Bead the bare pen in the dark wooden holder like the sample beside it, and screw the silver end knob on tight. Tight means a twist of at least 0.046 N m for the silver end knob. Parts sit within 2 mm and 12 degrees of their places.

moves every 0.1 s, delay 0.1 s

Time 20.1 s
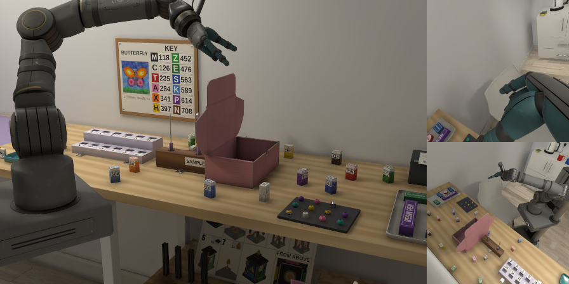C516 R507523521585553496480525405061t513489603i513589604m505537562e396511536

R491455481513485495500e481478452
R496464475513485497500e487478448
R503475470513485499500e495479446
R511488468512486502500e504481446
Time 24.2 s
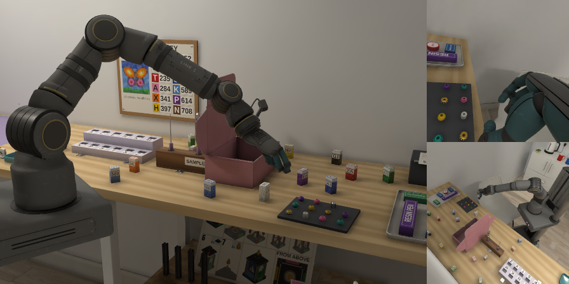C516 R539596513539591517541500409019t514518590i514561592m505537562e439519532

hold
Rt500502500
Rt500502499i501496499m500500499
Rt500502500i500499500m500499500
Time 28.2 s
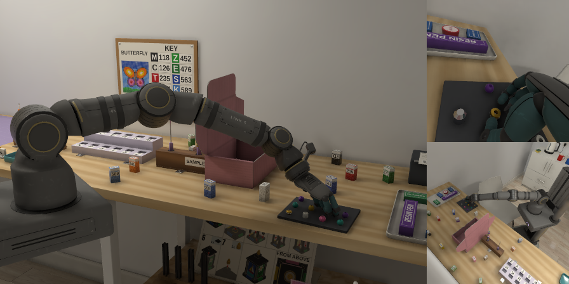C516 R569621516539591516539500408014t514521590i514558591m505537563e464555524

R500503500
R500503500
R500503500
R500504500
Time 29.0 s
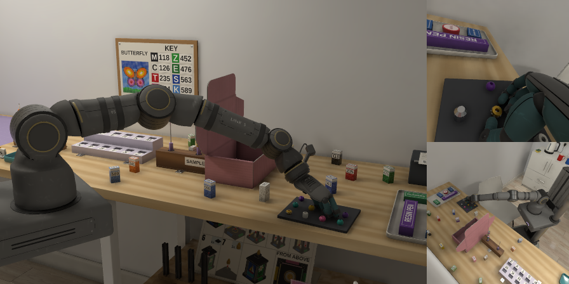C516 R569622516539590517539500408014t514521590i514559591m505536563e464555524

hold
hold
hold
hold
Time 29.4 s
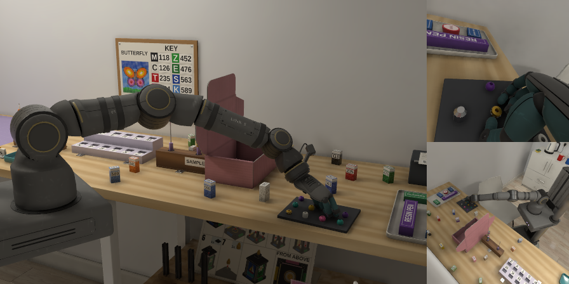C516 R569622516539590516539500408014t514521590i514558592m505536563e464555524

hold
hold
hold
hold
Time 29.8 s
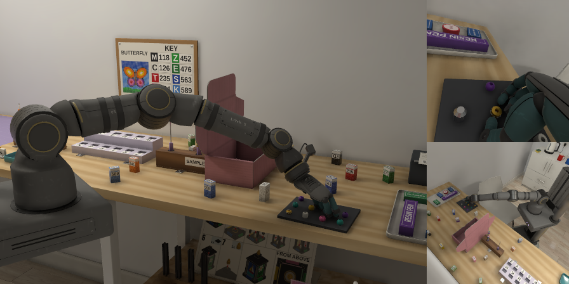C516 R569622516539591516539500408014t514521590i514558592m505536563e464555524

hold
hold
hold
hold
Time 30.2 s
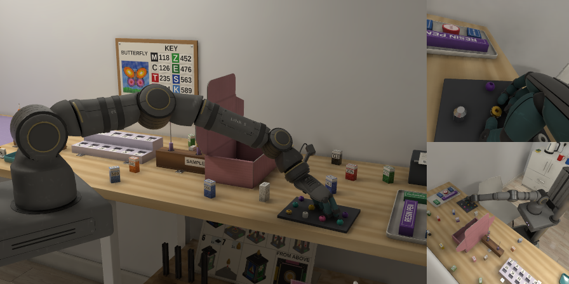C516 R569622516539591516539500408014t514521590i514558592m505536563e464555524

hold
hold
hold
hold
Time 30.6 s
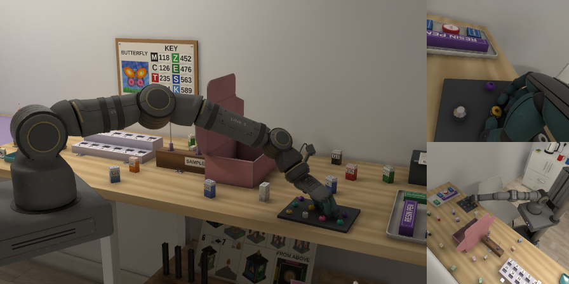C516 R569622516539591516539500408014t514521590i514558592m505536563e464555524

hold
hold
Ri499501500
hold
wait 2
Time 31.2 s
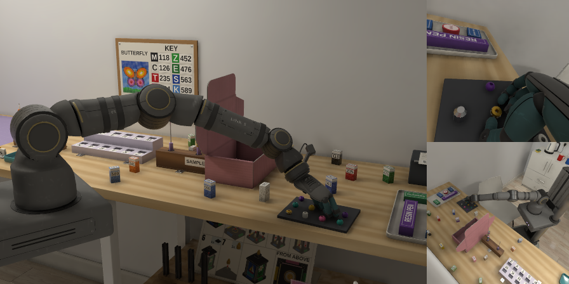C516 R569622516539591516539500408014t514521590i514558591m505536563e464555524

Ri499501501
hold
hold
hold
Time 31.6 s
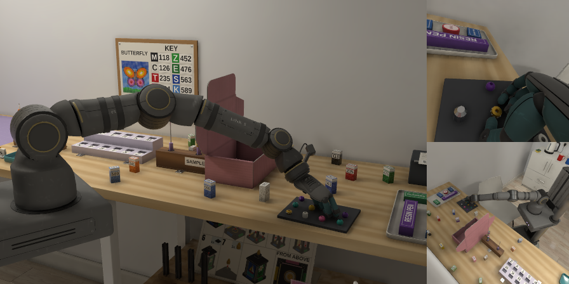C516 R569622516539591516539500408014t514521590i514558592m505536563e464555524

R500500498
Rt500503500i500497500
Rt501505500i501495500
Ri501495500
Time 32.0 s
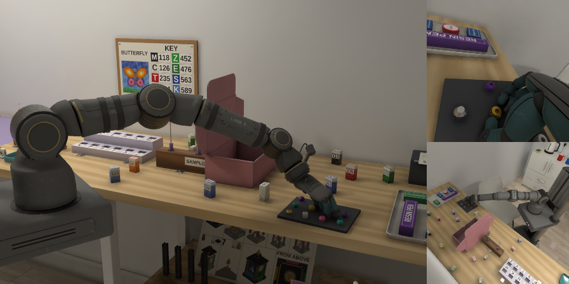C516 R569622516539591516539500408014t514521590i514558592m505536563e464555524

Ri501495500
Ri500495500
Rt500501500i500495500
Rt500502500i501495500
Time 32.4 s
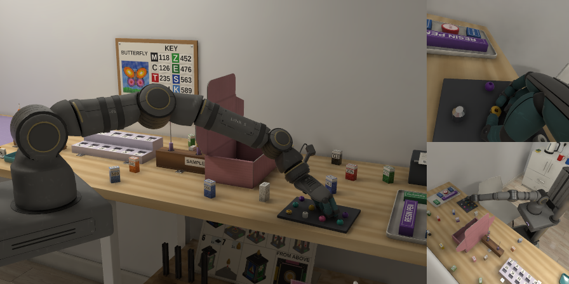C516 R569622515539591516539500408006t515526590i515551592m505536563e464555524

Rt500503500i501495500
Rt500500499i500499499m500500499
Rt500502499i500498498m500500498
R500500499t500503498i500496497m500500497
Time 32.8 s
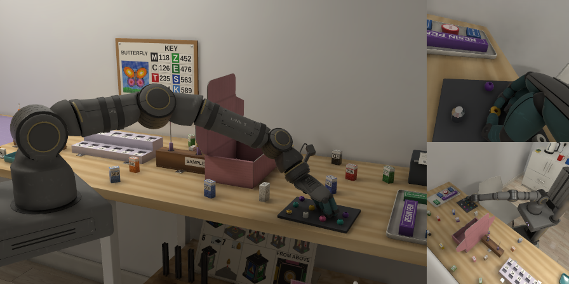C516 R569622515539591516539500408004t515526591i516549592m505537563e464555524

hold
Rt501505498i501495498m500500497
Rm500500497
hold
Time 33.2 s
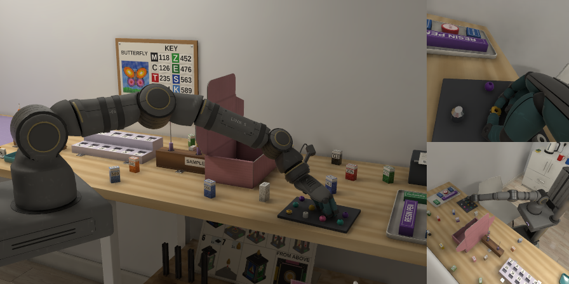C516 R569622515539591516539500408004t515526590i515548591m505537559e464555524

Rm500500497
hold
R500498500
R500493500m500500498
R499485500
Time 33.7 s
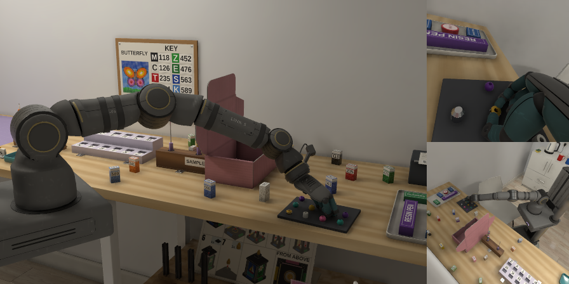C516 R569622515539591516539500408003t515526590i516548591m505537556e464555524

R494473501
R486465503m500501498
R468463507500499500500
R449467511
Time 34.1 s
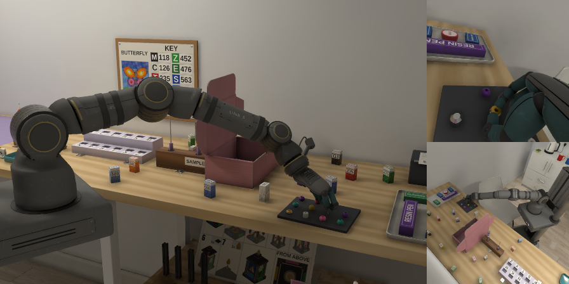C516 R568616515539590517539500408003t515527590i516548591m505537554e462550525

R434472513500499500500
R425476514500499500500
R422478514501499500500
R421478514501499500500
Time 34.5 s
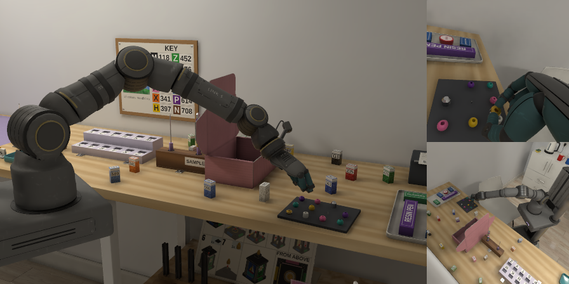C516 R552606519540590517540500408004t515527590i516548591m505538553e449532534

R422478515501499500500
R422478515500498500500
R423479517
R424480519500498500500
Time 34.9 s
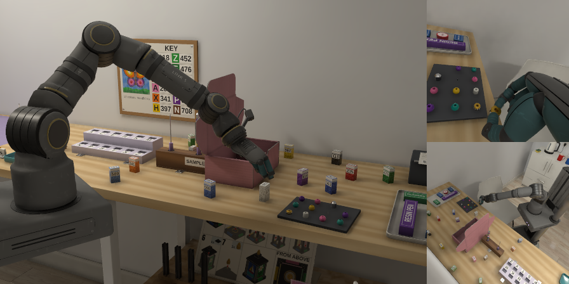C516 R525598525540589519542500409004t515527590i516548591m505538553e423516539

R425481523
R426482527
R428484533499499501500
R431486538499498502500e444489477
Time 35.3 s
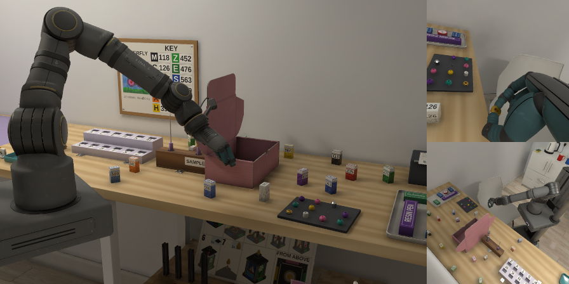C516 R506593531541589520543500410004t515527590i516548591m505538553e407511537

R436488545498498503500e454493478
R440491550498498503500e464496482
R445493557498498504500
R450495562498496504500
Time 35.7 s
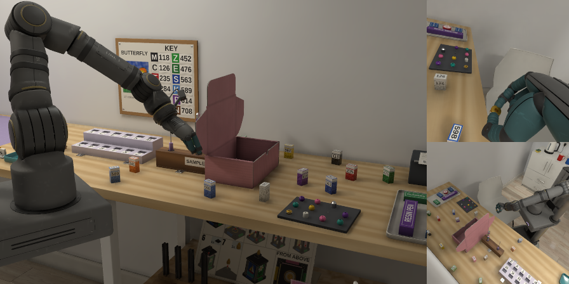C516 R486590543538590519545500411004t515527590i516548591m505538553e391509531

R456495567498492504500
R461494570498488504500
R468492569499482503500
R475490567500478502500
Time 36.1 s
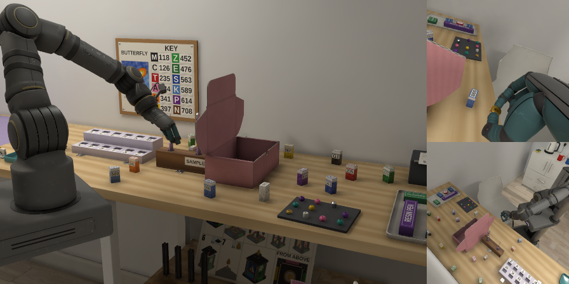C516 R471588562534592520550500414004t515527590i516548591m505538553e386510531

R483488560501475501500
R490487553501473500500
R496487546502472499500
R500486541502472499500
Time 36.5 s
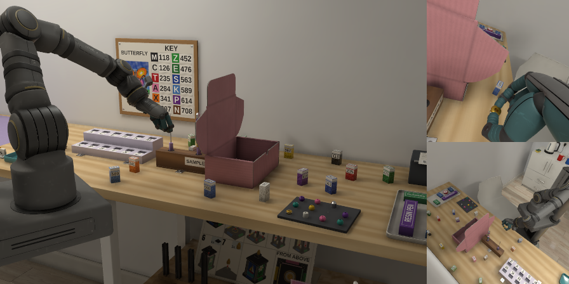C516 R464585581527593526569500428004t515527590i516548591m505538553e385511532

R502487538503472499500
R503486537503472499500
R503487535502473499500
R503487533502474498500
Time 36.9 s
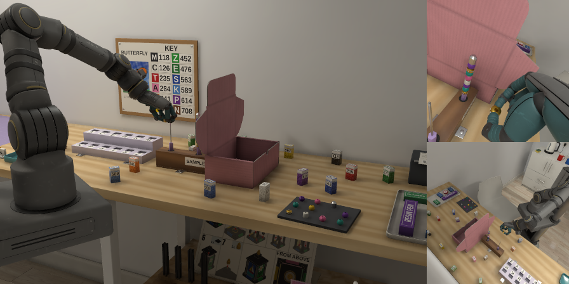C516 R464581595518592536589501454004t515527590i516548591m505538553e389509530

R503489527502479498500
R503492520502484499500
R502494513501490500500
hold
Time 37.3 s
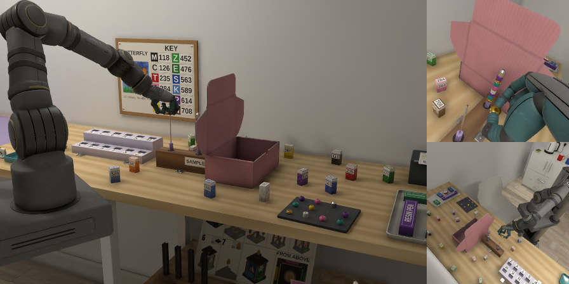C516 R465578604511591540597500474004t515527590i516548591m505538553e392508530

R501498503501497500500
R501500500
hold
hold
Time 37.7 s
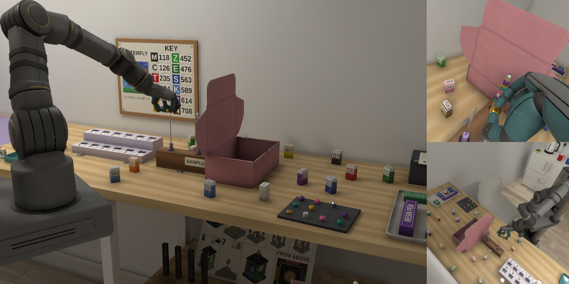C516 R465578605509591541597500478004t515527590i516548591m505538553e392507529

hold
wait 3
R502500499
hold
hold
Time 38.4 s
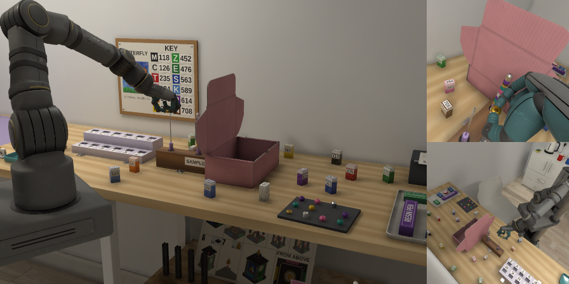C516 R465578605509591541597500478004t515527590i516548591m505538553e392507529

hold
R501499499
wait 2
R502500507
R502501514
R503501520
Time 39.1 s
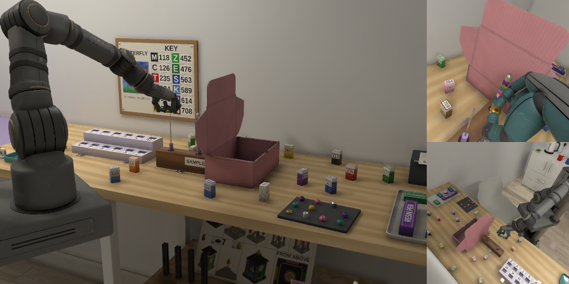C516 R465578606509591541597500478004t515527590i516548591m505538553e393508531

R503501520
R502501515500501500500
hold
R501500503
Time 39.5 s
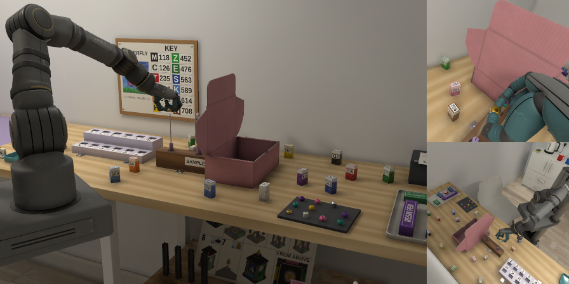C516 R466578611509591541597500477004t515527590i516548591m505538553e393510534

R501499500500500500500
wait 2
R501500499
R501502499
R501504499
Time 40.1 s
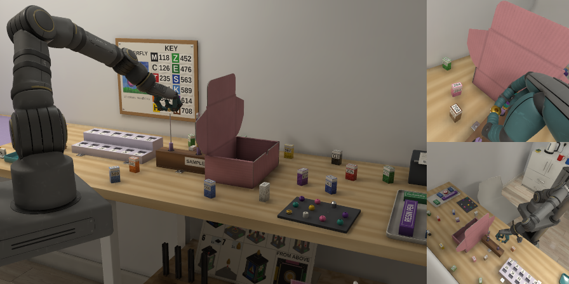C516 R466578612510591541597500477004t515527590i516548591m505538553e393511535

R501506499
R501507500
R501507500
R501507500
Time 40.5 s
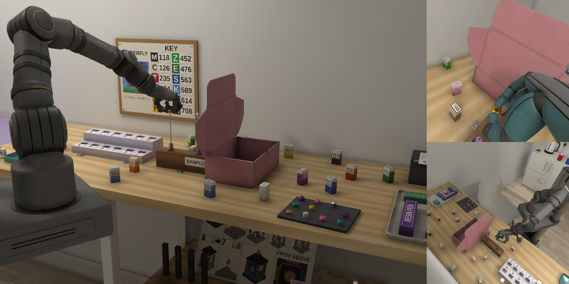C516 R466580612510591541597500477004t515527590i516548591m505538553e393511535

hold
R501503499
hold
hold
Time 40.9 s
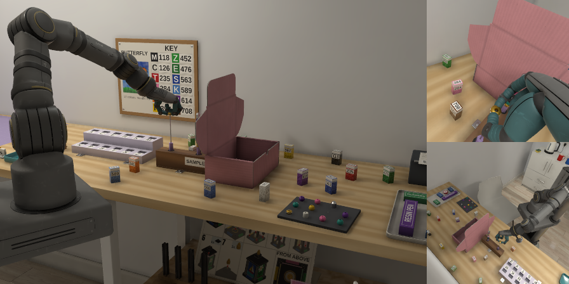C516 R466581612510591541597500477004t515527590i516548591m505538553e393512536

Rt500504499
hold
R501501499
R501508499
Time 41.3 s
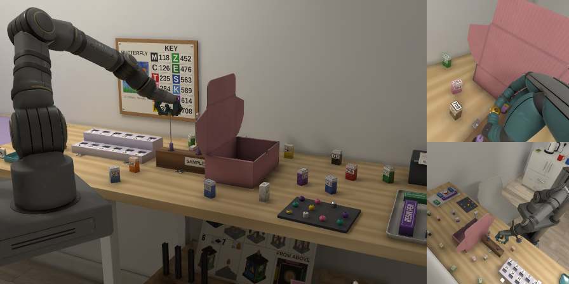C516 R466582612510591541597500477004t515527590i516548591m505538553e393512536

R501516499
R501525500
R501530500
R501534499
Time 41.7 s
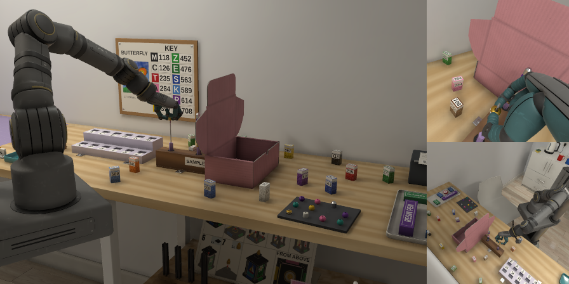C516 R466586612510591541597500477004t515527590i516548591m505538553e392513538

R501535499
R501535499
R501534499
R501528499
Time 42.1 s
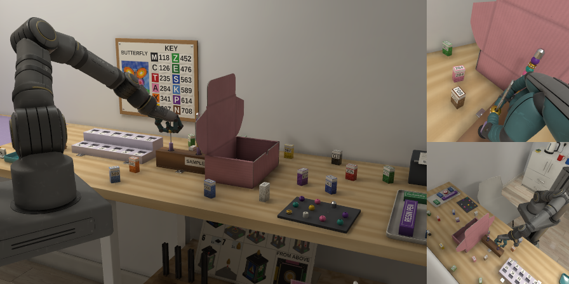C516 R466598612510591541597500477004t515527590i516548591m505538553e391519543

R500521499t500503499
R500513499t500501500i500499500
Rt500499500i500501500
Rt500499500i500501500
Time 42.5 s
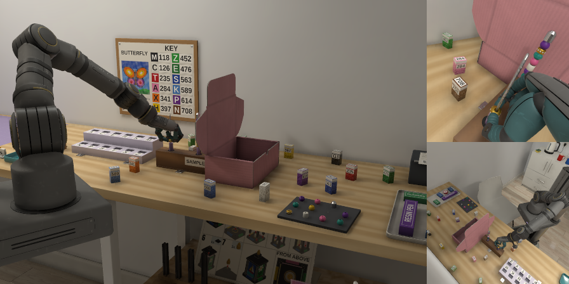C516 R466603612510591541597500477004t515526590i515548592m505538553e391521545

Rt500498500i500502500
Rt500497500i500502499
Rt500496500i500504499
Rt500498500i500505500m500500501
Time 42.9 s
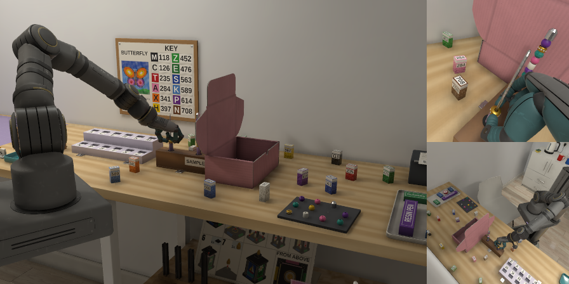C516 R466604612510591541597500477008t515524590i515551591m505538553e391522546

Rt500501500i499504500m500499505
Rt500501500m500498506
Rm500499506
Rm500500505
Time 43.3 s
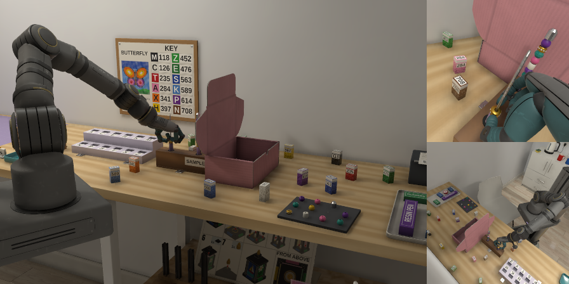C516 R466604612510591541597500477010t515523590i515555591m505536558e391522546

hold
hold
R499492491t499497500i499503500m500500501
R497485481
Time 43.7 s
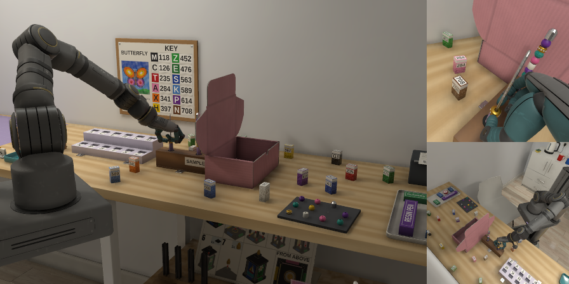C516 R466604612510591541597500477011t515523590i514556591m505536562e390522545

R495480468500506501500i500502500m500500501
R494480460499512501500i500501500
R495485458498519502500
R496490459497523502500
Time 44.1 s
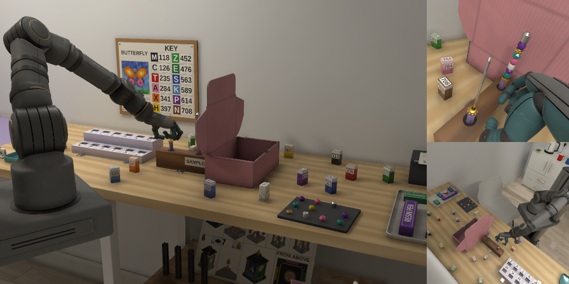C516 R464598602513591540595501469015t514520590i514558591m505536562e387516539

R497494461496525502500
R498495461496526502500
R500496459496527502500
R504495455497527502500
